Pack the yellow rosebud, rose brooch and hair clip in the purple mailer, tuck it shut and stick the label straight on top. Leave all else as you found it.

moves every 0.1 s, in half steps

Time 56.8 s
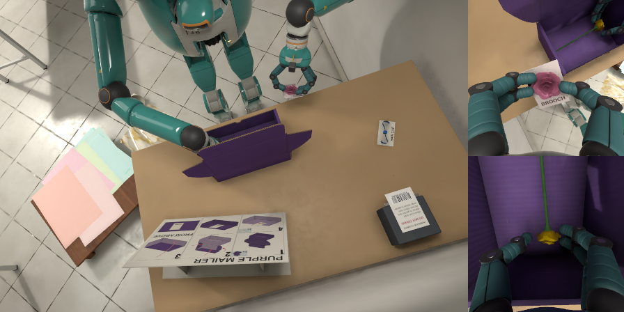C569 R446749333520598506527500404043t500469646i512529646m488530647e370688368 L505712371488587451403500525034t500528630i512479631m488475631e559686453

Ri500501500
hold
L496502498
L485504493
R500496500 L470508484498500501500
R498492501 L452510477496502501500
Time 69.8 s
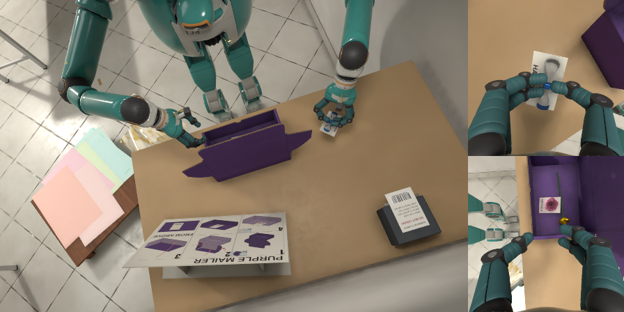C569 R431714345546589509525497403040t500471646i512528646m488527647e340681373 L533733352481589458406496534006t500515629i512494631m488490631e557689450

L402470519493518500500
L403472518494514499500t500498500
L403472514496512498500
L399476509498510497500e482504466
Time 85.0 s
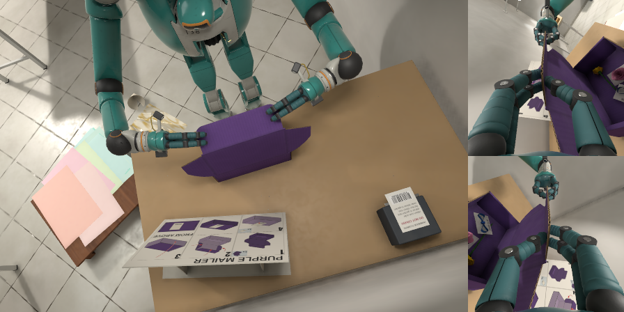C569 R441690329599510503510408463000t500495645i512510646m488508647e350709390 L491691343413510451489592537000t500505645i512489646m488491646e531712440

R496530512444500485500 L495524511444500485500
R498530508444498485500 L497524507444500485500t500484491m500513494
R498532504445498487500 L498524504444500485500
R498532501445500487500 L498524501444500485500
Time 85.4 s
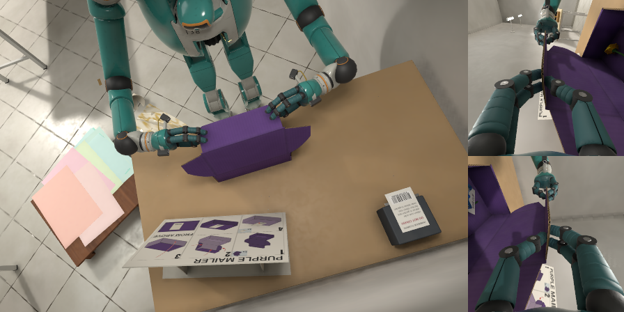C569 R440694331600499501498400503000t500495645i512510646m488508647e355716397 L491696345414499449501600497000t500505645i512489646m488491646e524718444

R501532497445500487500 L501522497444500485500
R502532496445500487500 L501522494444500485500
R503530491445500487500 L503520491444500485500
R505530489443498488500 L504520488444500485500
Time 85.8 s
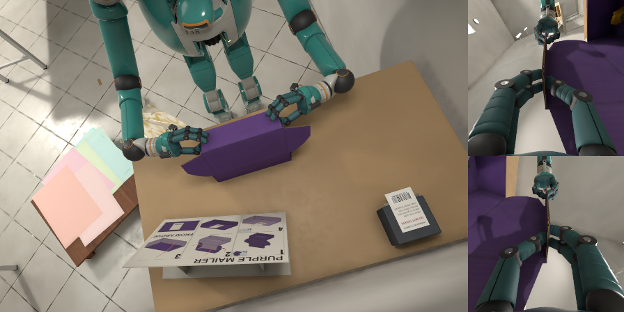C569 R440699331599488503488410543000t500495645i512510646m488508647e361719399 L491701344413489452512590458000t500505645i512490646m488492646e518719442

R505526487446498489500t500516492m500482492 L503516486444500485500
R504526488450500488500 L503514486449498486500
R503520491463500492500 L503510491462498490500
R504514495481500496500 L504504495479500495500
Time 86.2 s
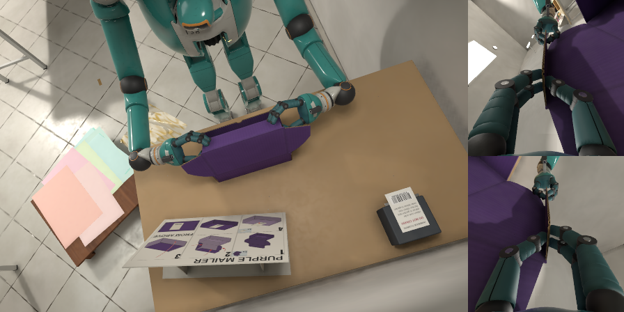C569 R441702328598480509480432571000t500495645i512510646m488508647e367718396 L491704342412481457519568430000t500505645i512490646m488492646e516718436

R503506501505500504500 L501496502506500501500
R500500507527500508500 L499490506526500506500
R498494511543500514500 L496486512543500509500e516512530
R496490512553500514500 L496482512552500513500
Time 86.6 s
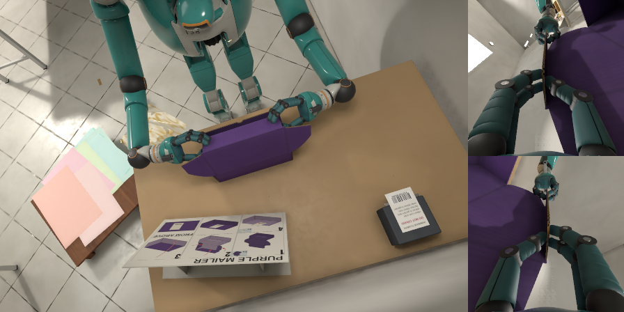C569 R441701329598484506483422560000t500495645i512510646m488508647e365719398 L491702343412484455517579441000t500505645i512490646m488492646e517719439

R498488511557500516500e461500510 L496482512556500515500
R498484508557500516500 L497478509556500515500
R499484506559500515500 L496478505556500515500
R499484503556500515500 L498480501553500514500
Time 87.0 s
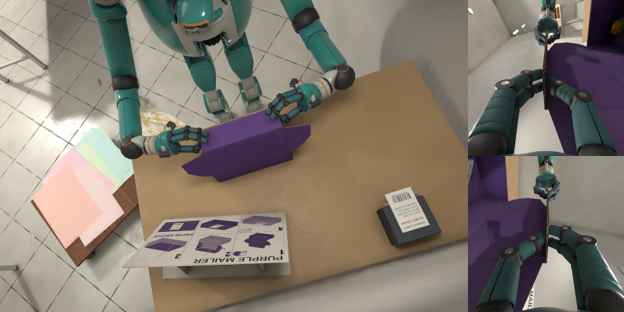C569 R440697331600493501493403524000t500494645i512510646m488508647e357718399 L491698345414494450507597477000t500505645i512490646m488491646e522719444

R501484502551498514500 L500480500550500512500i500515494m500512495
R502486499544498511500 L499482498542500512500
R501490497533500509500 L501488497531500510500
R501494497523500506500 L501492497521500505500
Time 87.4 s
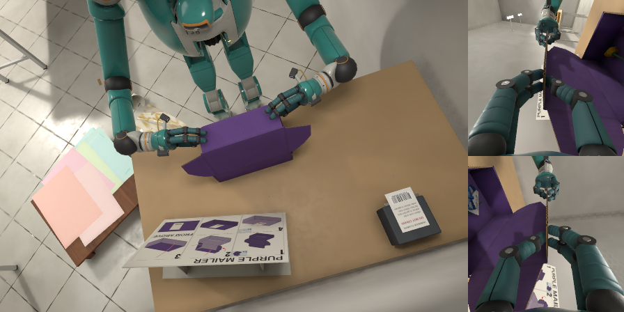C569 R440694331600502501502400494000t500494645i512509646m488508647e353715396 L491694345414502449497600508000t500505645i512491646m488491646e527716444

hold
L500500500503500501500
hold
R500502500501500502500
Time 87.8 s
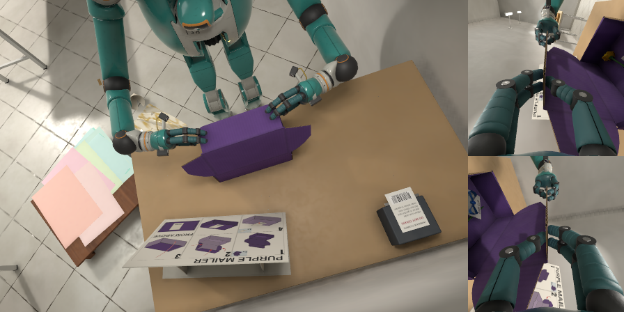C569 R440693331600503501503401489000t500494645i512509646m488508647e353715395 L491694344414503449497599512000t500505645i512491646m488491646e527716443

Rt500516491i500485493m500481491
L499500498
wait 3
L499500498
hold
hold
Rt500508496i500492497m500490496 Lt500491496i500508497m500507497
R501502502503498501500t500501500i500499500m500499500 Lt500501500i500501500m500501500
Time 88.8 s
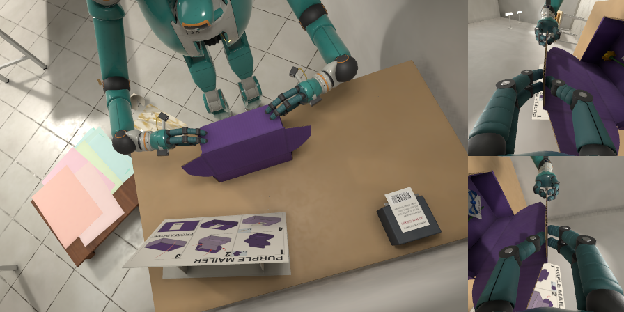C569 R440693331600503501503401488000t500493646i512509646m488508647e352714395 L491694344414503449497599512000t500506645i512490646m488491646e527715443

Rt500499500i500502500m500501500 L499500498503500501500t500502500i500499500m500499500
R500502500503500501500t500498500i500503500m500503500 Lt500502500i500497500m500497500
R497500499504500502500t500496499i500503499m500503499 L501498502503500501500t500503500i500496500m500496500
R492498498506500501500t500490500i500508500m500507500 L506498505504500502500t500510500i500492500m500492500
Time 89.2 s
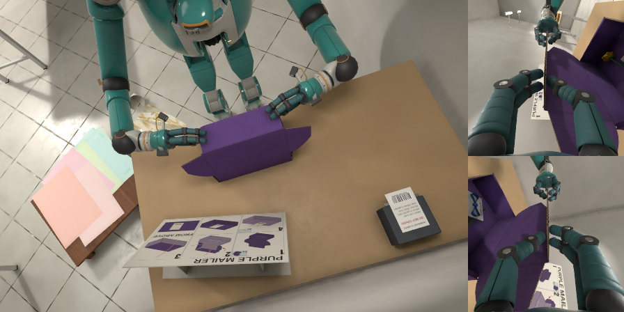C569 R440693331600504501504401486006t500490645i512513646m488512647e352714395 L491693344414504449496599514005t500510646i512487647m488488646e528715443

R479496498506500501500t500483500i500518500m500516499 L520496511506500501500t500518500i500485500m500484500
R464494498508500502500t500485500i500520499 L532494514508500502500t500517500i500488500m500488500
R453488496515500504500i500512500m500509500 L544488518517500503500t500510500
R446484491525500507500i500502500m500503500 L551484518526500506500
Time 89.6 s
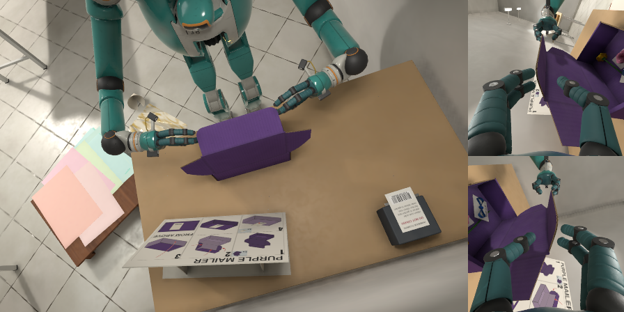C569 R432692330600506502507403477037t500474645i512531646m488526647e348712395 L499692348414507450494597524035t500527646i512475647m488475646e532714445

R443476488535500508500i500495501 L555478516535500508500
R447474486541500510500t500499500 L552476513541500510500
R457476483545504515500 L546478507547498509500
R466480479545506520500e459448472 L540482502549496505500
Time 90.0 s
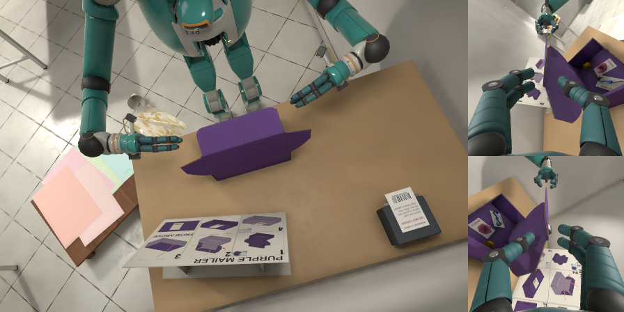C569 R422687327599516503515416449036t500473645i512526647m488526647e339705391 L509687350413516452487584552036t500527646i512474647m488474646e541706445

R475490478544508525500 L532492493550492499500
R484502477542512529500 L524502486550488495500
R493508473537514533500 L518508480548486489500
R499514474537514535500 L514514478550484485500
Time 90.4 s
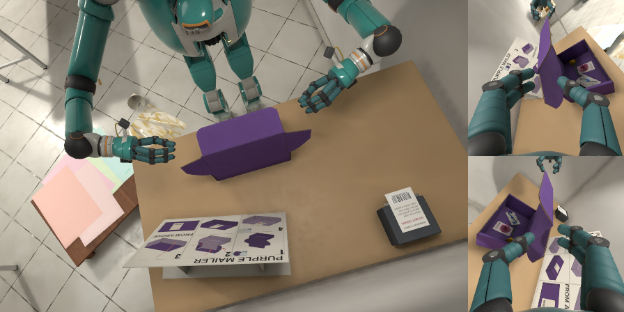C569 R419688321593537503527439425036t500473645i512526647m488526647e334693384 L514688347419537455484561578036t500527646i512474647m488474646e549696442

R501516473536516538500 L515516475550484485500
R501518473536516538500 L513516474549484483500
R501516470535516537500 L512518475549486483500
R501514470533516538500 L512516475547486484500
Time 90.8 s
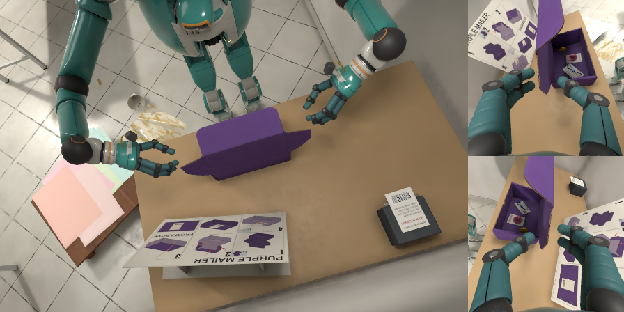C569 R419692316579560506530470410036t500473645i512526647m488526647e337681375 L517692342429561465480530593036t500527646i512474647m488474646e552684434

R502514474531514534500 L511514478544486487500
R501512480527512528500 L511512480537488487500
R500510486519508521500 L507510485526492489500
R500504490512504514500 L503506491515494494500
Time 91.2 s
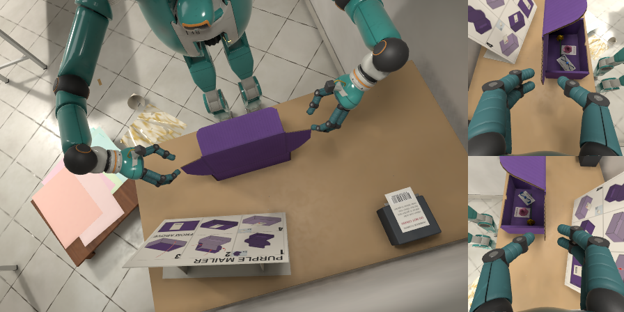C569 R419695312567573513527491404036t500473645i512526647m488526647e344673368 L519695339436573476474509596036t500527646i512474647m488474646e549675424

R502502496505502507500 L499502496508498497500
hold
R500500500 L500498500500500500500
hold
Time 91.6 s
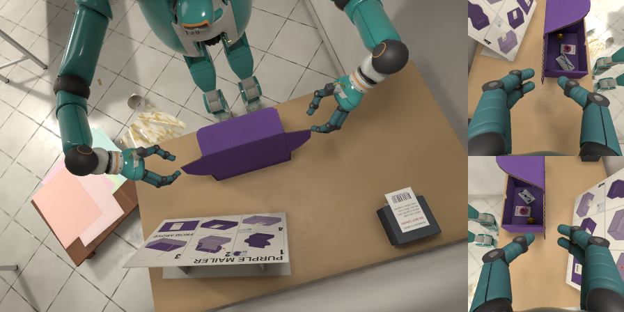C569 R419695311566574513527493404036t500473645i512526647m488526647e346672367 L519695338437574477473507596036t500527646i512474647m488474646e548674422

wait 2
L500502500
hold
R503502501
hold
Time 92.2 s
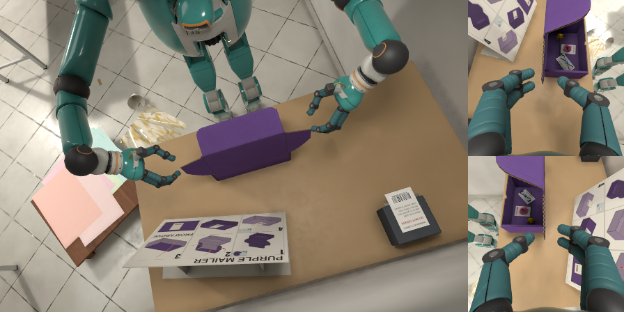C569 R419695311566574513527493404036t500473645i512526647m488526647e346672367 L520695338437574477473507596036t500527646i512474647m488474646e549674423

hold
hold
R505508504500502500500 L495508496
R512518511 L488518494500502500500
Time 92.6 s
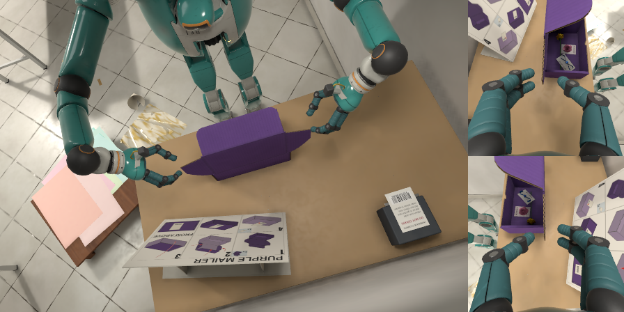C569 R420696312566574512526493404036t500473645i512526647m488526647e346672367 L519696338437574477474507596036t500527646i512474647m488474646e548674422

R522530514503502501500 L479530490
R529536517502504499500 L471536486500504500500
R530538516500504500500 L468538486
R528534512 L470534489500502500500
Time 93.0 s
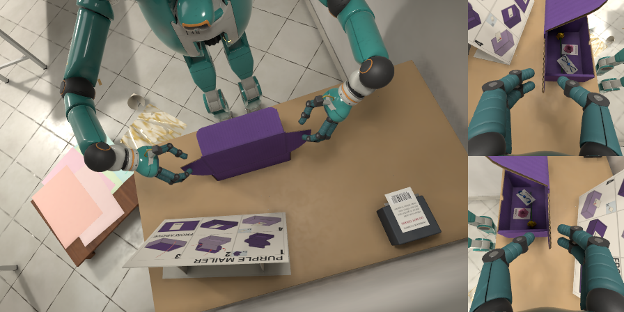C569 R426703315566574512524494403036t500473645i512526647m488526647e346677369 L513703335436574479476507597036t500527646i512474647m488474646e545678420

R523524506 L478526493
R514516503 L488516496
R506508501 L493508497
hold
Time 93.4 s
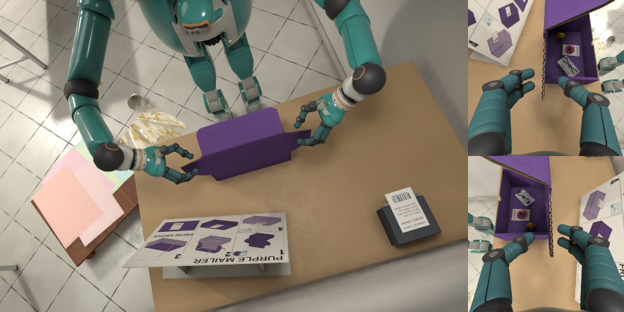C569 R428706316566574511524493403036t500473645i512526647m488526647e347679369 L510707334436574479476507597036t500527646i512474647m488474646e543679419

L500500500
hold
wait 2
Rt500505500i500494500m500495500 Lt500495500i500505500m500504500
hold
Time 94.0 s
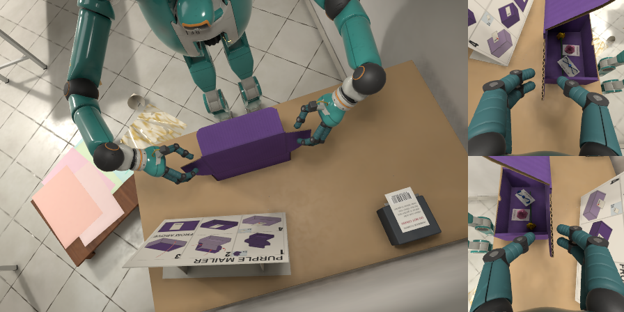C569 R428706316566574511524493403031t500475645i512524647m488524647e347679369 L510707334436574479476507597032t500525646i512476647m488476646e543680419

Rt500505500i500494500m500495500 Lt500495500i500505500m500504500
Rt500505500i500494500m500495500 Lt500495500i500505500m500504500
Rt500505500i500494500m500495500 Lt500495500i500505500m500504500
Rt500505500i500494500m500495500 Lt500495500i500505500m500504500
